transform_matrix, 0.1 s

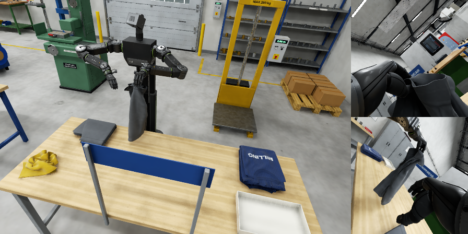R 459 -71 367, 30 30 -91, 64 64 42, 60, tips 13 3 104, 18 75 105, 3 75 105, -11 76 102, -23 76 91. L 632 180 517, 74 0 -67, -67 -1 -74, 3, tips 11 -35 103, 16 -50 105, 3 -51 105, -10 -45 103, -23 -46 92. Base. Camera 1787 660 1155, -80 -13 -58, -21 98 7
right matrix: -0.708 0.641 0.298 0.459 0.706 0.641 0.301 -0.071 0.002 0.423 -0.906 0.367; gripper: 0.060; thumb: 0.013 0.003 0.104; index: 0.018 0.075 0.105; middle: 0.003 0.075 0.105; ring: -0.011 0.076 0.102; little: -0.023 0.076 0.091
left matrix: 0.002 -0.669 0.744 0.632 -1.000 -0.005 -0.003 0.180 0.006 -0.744 -0.669 0.517; gripper: 0.003; thumb: 0.011 -0.035 0.103; index: 0.016 -0.050 0.105; middle: 0.003 -0.051 0.105; ring: -0.010 -0.045 0.103; little: -0.023 -0.046 0.092
base: 0.000 0.000 0.000

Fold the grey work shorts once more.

right matrix: -0.708 0.640 0.299 0.459 0.707 0.641 0.301 -0.071 0.001 0.424 -0.906 0.367; little: -0.023 0.078 0.090
left matrix: 0.002 -0.667 0.745 0.632 -1.000 -0.005 -0.002 0.180 0.006 -0.745 -0.667 0.518; gripper: 0.000; thumb: 0.015 -0.053 0.095; index: 0.017 -0.038 0.100; middle: 0.003 -0.045 0.103; ring: -0.011 -0.045 0.102
